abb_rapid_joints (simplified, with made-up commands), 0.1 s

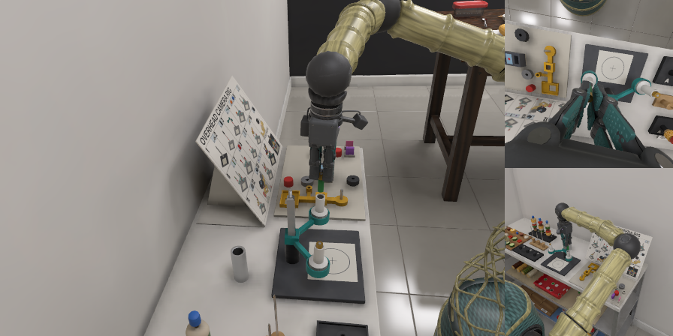R joints 112 9 84 88 108 89 -94, 705 186 996, 5 -3 -100, 15 99 -2, 8. Torso joints 493. Camera 706 971 1529, 16 -82 -55, -99 -14 -8
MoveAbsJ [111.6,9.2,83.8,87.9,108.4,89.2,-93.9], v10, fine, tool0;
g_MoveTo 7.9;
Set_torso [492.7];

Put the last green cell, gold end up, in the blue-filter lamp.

MoveAbsJ [111.5,9.2,83.7,88.1,108.2,88.9,-93.8], v30, fine, tool0;
g_MoveTo 5.3;
